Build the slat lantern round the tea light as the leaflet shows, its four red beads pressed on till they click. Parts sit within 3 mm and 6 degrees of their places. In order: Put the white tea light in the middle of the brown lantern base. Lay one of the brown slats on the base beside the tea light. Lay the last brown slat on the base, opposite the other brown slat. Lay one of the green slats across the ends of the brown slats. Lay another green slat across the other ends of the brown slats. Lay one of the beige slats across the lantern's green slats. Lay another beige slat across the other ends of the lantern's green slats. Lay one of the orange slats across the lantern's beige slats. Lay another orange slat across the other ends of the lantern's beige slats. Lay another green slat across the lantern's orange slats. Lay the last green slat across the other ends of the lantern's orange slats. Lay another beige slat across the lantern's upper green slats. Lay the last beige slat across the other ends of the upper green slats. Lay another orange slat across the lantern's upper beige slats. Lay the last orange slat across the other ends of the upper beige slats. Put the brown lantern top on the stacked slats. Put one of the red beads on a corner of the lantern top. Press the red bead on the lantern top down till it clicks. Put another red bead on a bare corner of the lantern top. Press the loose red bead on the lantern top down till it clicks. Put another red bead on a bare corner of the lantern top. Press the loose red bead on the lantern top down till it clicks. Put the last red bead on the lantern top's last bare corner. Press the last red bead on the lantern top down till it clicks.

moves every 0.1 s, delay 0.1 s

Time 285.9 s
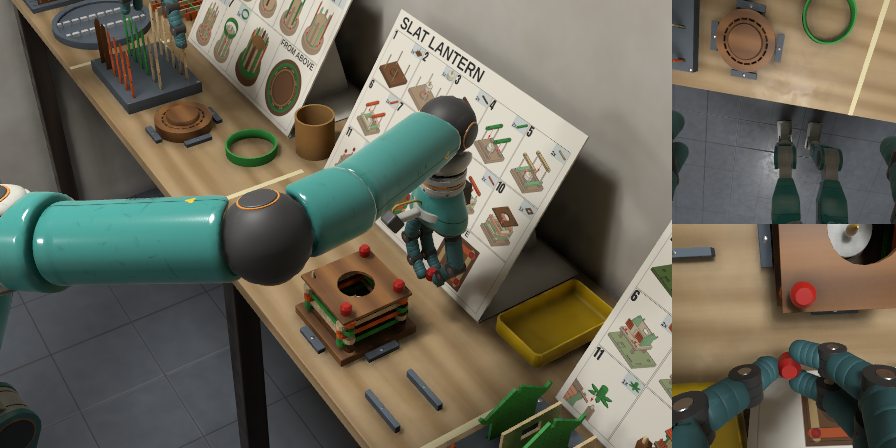C540 R526712484501600500446500584005t500489645i512512646m488511647e479650423 L424674581500600500565500424126t500575645i512426647m488426647e356636602

R447495507
R445505507
R447509507
R458509505
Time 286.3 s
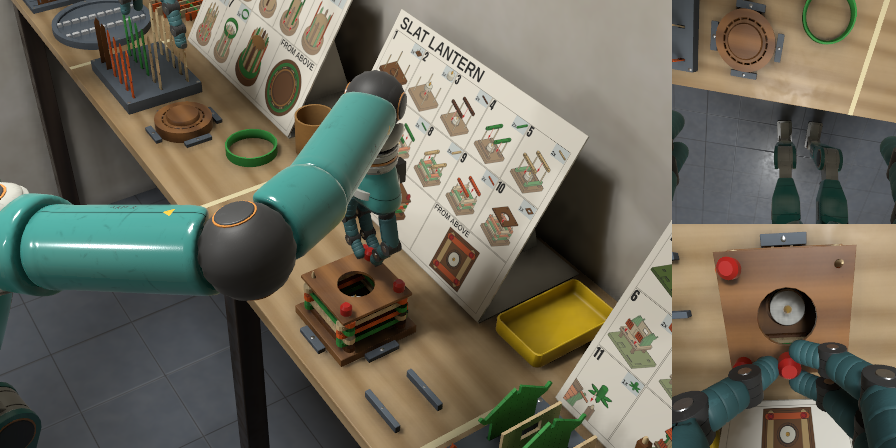C540 R500710486501600500446500584005t500489645i512512646m488511647e476648415 L424674581500600499565500424126t500575645i512426647m488426647e356636602

R471507504
R485505502
hold
hold
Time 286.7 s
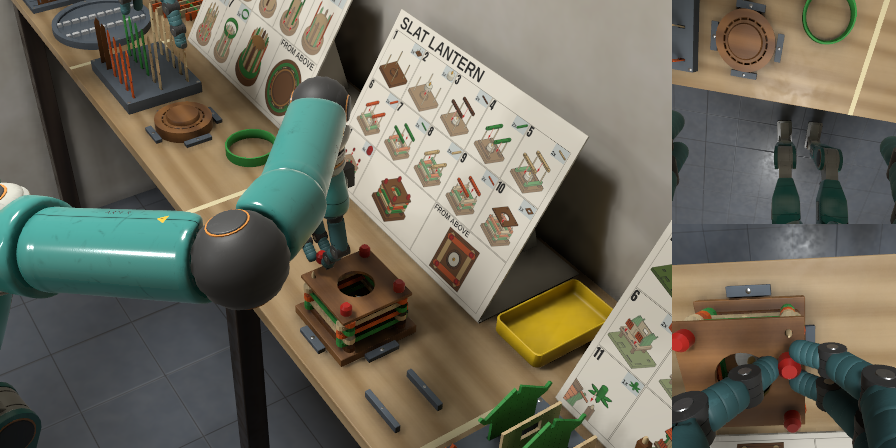C540 R492712487500600500446500584005t500489645i512512646m488511647e475649414 L424674581500600500565500424126t500575645i512426647m488426647e356636602

R500500500
R499500500
R495503498
R492506495
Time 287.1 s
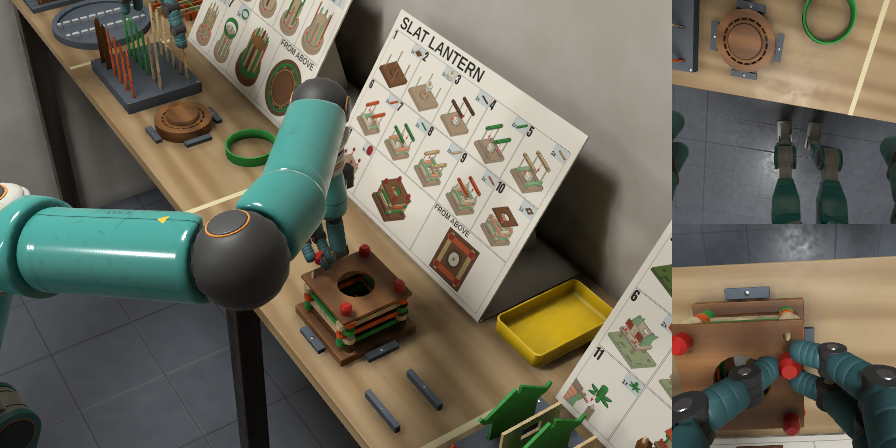C540 R491713487500600500446500584005t500489645i512512646m488511647e475649413 L424674581500600500565500424126t500575645i512426647m488426647e356636602

R494507496e497496496
R498508499e499497499
R500507500
R500508500
